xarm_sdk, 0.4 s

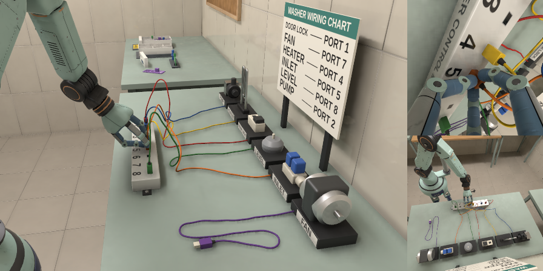R 407 243 58, 59 -20 -78, 73 -26 63, 8, tips 0 -5 143, 15 5 146, -14 5 146. Base. Camera 107 -636 536, 45 78 -45, 87 -50 0
arm.set_servo_cartesian([406.9, 242.9, 58.1, 141.2, -0.3, 70.7])
arm.set_gripper_position(46)
arm.move_thumb(0.0, -5.1, 142.5)
arm.move_index(14.8, 5.0, 146.1)
arm.move_middle(-14.0, 4.8, 145.9)
base.move(0.0, 0.0, 0.0)

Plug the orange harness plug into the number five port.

arm.set_servo_cartesian([402.4, 243.9, 71.5, 144.2, -0.4, 70.7])
arm.set_gripper_position(166)
arm.move_thumb(0.0, -21.9, 144.9)
arm.move_index(23.7, 12.6, 146.5)
arm.move_middle(-23.6, 12.4, 146.2)
base.move(-0.1, 0.0, 0.0)
